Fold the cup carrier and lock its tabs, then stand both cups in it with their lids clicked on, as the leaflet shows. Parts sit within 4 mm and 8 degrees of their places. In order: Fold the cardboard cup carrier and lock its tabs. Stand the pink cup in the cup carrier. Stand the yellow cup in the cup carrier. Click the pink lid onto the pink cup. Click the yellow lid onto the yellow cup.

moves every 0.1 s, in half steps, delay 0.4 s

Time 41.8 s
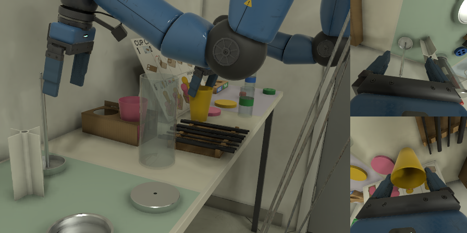C517 R525565533475594521437500423083e601517470 L446540422478597505479500402094e526512387

R427434456500484500500
R425440455500484500500
R420446454498482501500
R416452453498482501500
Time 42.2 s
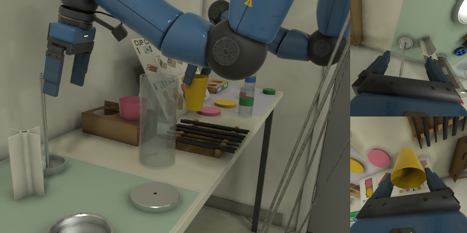C517 R520555529474594520440500420083e598517473 L446540422477597504479500402094e526512387

R414456454500482500500
R410462455500480500500
R408468456498480501500
R406476457498482501500
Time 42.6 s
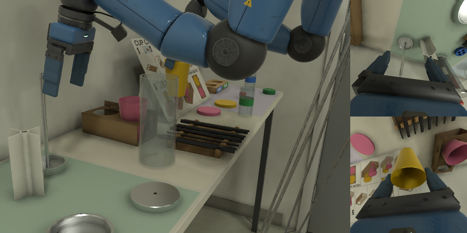C517 R501539518471594517451501413083e585515478 L446540422477597504479500402094e526512387

R404486457500482500500
R403498460500482500500
R409518464499484503500
R417540468499486503500
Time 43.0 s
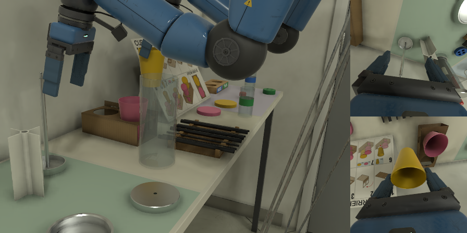C517 R481531508470595512464500407083e568510480 L446540422477597504479500402094e526512387

R437554478501488502500
R466554489501492502500
R488540496
R500520500
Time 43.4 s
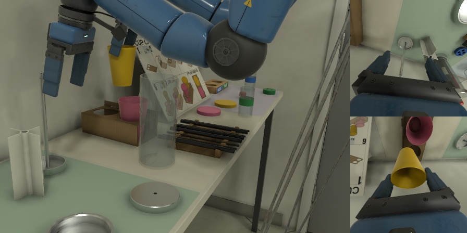C517 R460531499469595508477500403083e553502480 L446540422477597504479500402094e526512387

R503504501
hold
hold
R500516500
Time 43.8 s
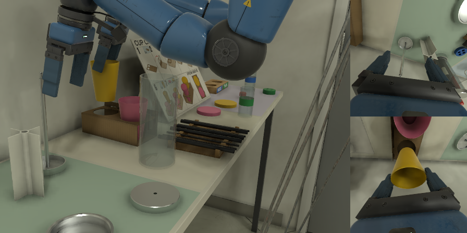C517 R451541496468595506483500401083e548499479 L446540422478597505479500402094e526512387

R502532499
R504550501500498500500
R503560501
R502564499
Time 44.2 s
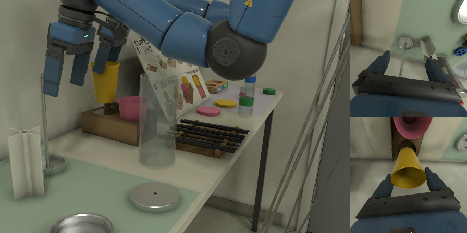C517 R451542496467594506483500401083e548499479 L446540422477597505479500402094e526512387

R500560500
R500548500
R500534500
R502520499
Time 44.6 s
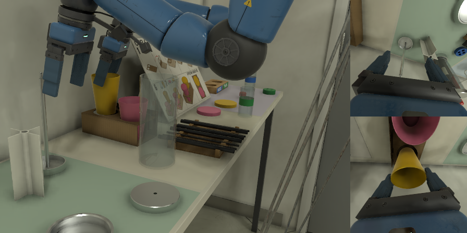C517 R451551496467594506484500401083e549500479 L446540422478597505479500402094e526512387

R502510499
hold
hold
R500500500500500500511
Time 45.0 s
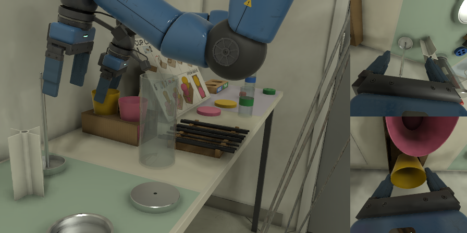C517 R451564496467594505484500401083e549500479 L446540422478597505479500402094e526512387

hold
hold
hold
hold
hold
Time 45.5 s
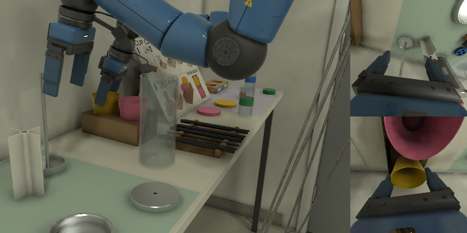C517 R452565496467594506484500401083e549500479 L446540422478597505479500402094e526512387

R500496500
R502486499
R506474500
R517458500500504500500
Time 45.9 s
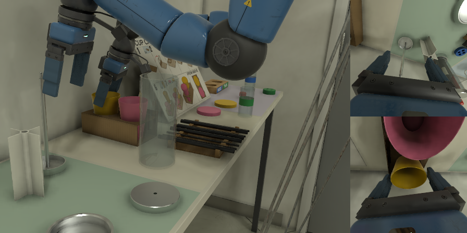C517 R452565496467594506484500401094e549500479 L446540422478597505479500402094e526512387

R530446502500506500500
R555450512500510500500
R581464525500514500500
R594480532500518500500
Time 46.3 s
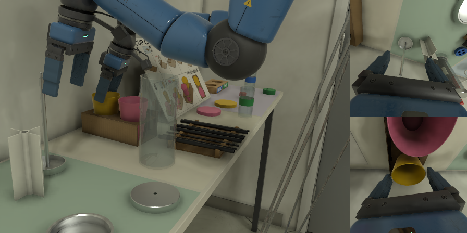C517 R452561496467594506483500401094e550501479 L446540422478597505479500402094e526512387

R598492537500520500500
R598502542500520500500
R594510545502520499500
R593514548502522499500
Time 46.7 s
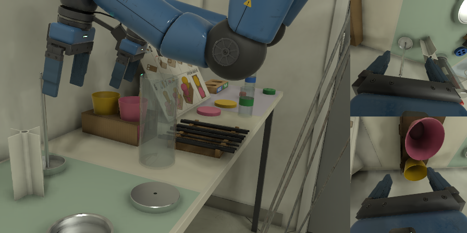C517 R466552499467594508475500403094e561507478 L446540422478597505478500402094e526512387

R591516548499524498500
R588520552499524498500
R585524555500524500500
R584528557500524500500
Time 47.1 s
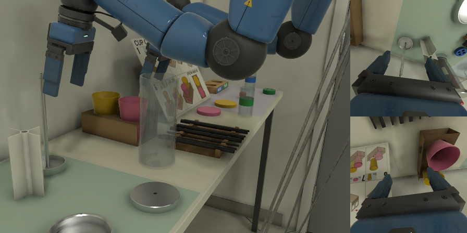C517 R487552509468594514460500408094e578514477 L446540422478597505478500402094e526512387

R582528558502524499500
R580530559502524499500
R576534560500522500500
R573536561500520500500
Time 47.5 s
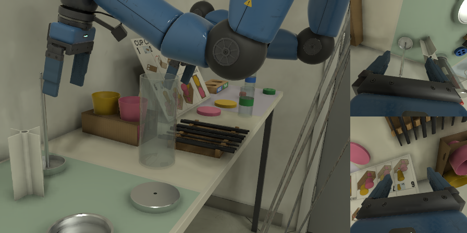C517 R504556519471594518446500416094e592516475 L446540422478597505479500402094e526512387

R571538564502520499500
R568544565502520499500
R561546563502516499500
R544540552502512499500
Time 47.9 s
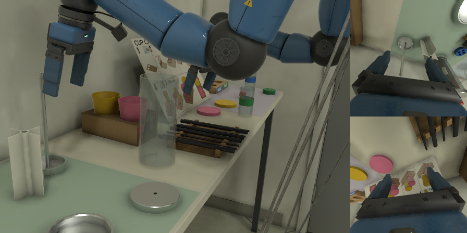C517 R522563532475594523432499427094e600517471 L446540422478597505478500402094e526512387

R526532537500508500500
R511518519
hold
hold
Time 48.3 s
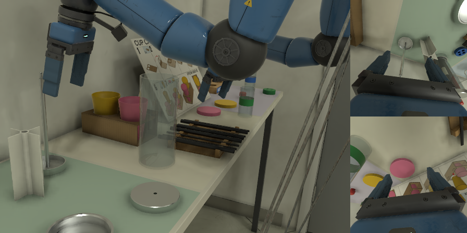C517 R537572546478594526422499437094e602517470 L446540422478597505479500402094e526512387

hold
R502500499
R501502502
R496510506
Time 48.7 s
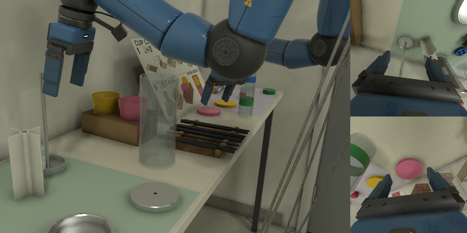C517 R540577551479594527420499440094e600517471 L446540422478597505479500402094e526512387

R493520511
R489530517
R485534518
R485530518
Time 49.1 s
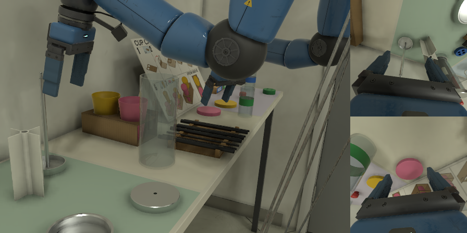C517 R540577551479594527420499440094e600517471 L446540422477597505479500402094e526512387

R489522517
R493516511
R494508508
R497504503
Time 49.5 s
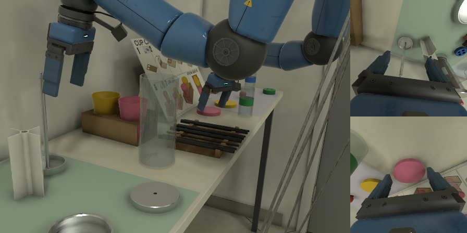C517 R537584555479594527420499440094e598517475 L446540422478597505479500402094e526512387

hold
hold
R500498500500500500495
hold
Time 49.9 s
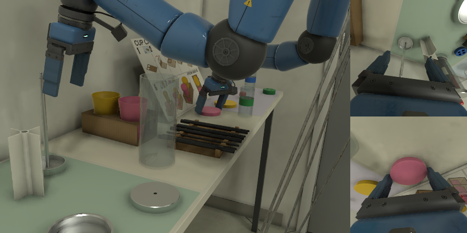C517 R536587557479594527420499440094e595516478 L446540422478597505479500402094e526512387

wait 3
R500500500500500500495
hold
hold
R500498500
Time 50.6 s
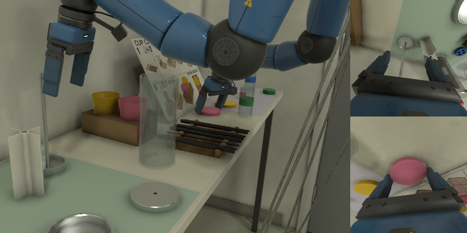C517 R536587557479594527420499440092e595516478 L446540422478597505479500402094e526512387

R500488500
R499474496
R488450477499494498500
R473432454499486496500
R461432437499482496500
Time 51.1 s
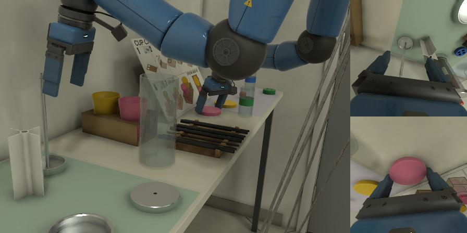C517 R536587557479594527420499440089e595516479 L446540422478597505479500402094e526512387

R452440430499480496500
R448448425497478497500
R444454426496476495500
R440460426496474495500
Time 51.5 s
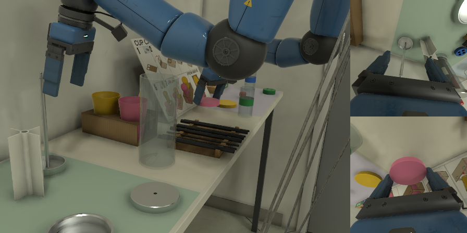C517 R532575551479594525424501435089e596517476 L446540422477597504479500402094e526512387

R437462425494474496500
R437464425495474498500
R435466425497474497500
R433470424496472495500
